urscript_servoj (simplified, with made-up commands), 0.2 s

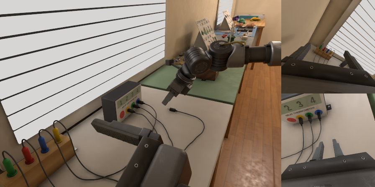R joints -1 23 -1 92 -24 -58 -136, 499 -404 66, 49 -11 -86, -22 -98 0, 30. L joints -16 1 -9 115 -5 -14 -160, 502 154 268, 97 -24 -7, -20 -91 37, 110. Torso joints 890. Camera 374 272 439, 30 -84 -45, -95 -32 -4
right: servoj([-0.0223, 0.3936, -0.0107, 1.6056, -0.4223, -1.0090, -2.3780])
right: rq_move(186)
left: servoj([-0.2788, 0.0094, -0.1640, 2.0132, -0.0794, -0.2375, -2.7850])
left: rq_move(0)
set_torso([0.890])

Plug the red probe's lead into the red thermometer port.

right: servoj([-0.1000, 0.4085, 0.0576, 1.6452, -0.4704, -0.9632, -2.3708])
left: servoj([-0.2775, 0.0092, -0.1637, 2.0143, -0.0793, -0.2409, -2.7843])
set_torso([0.889])
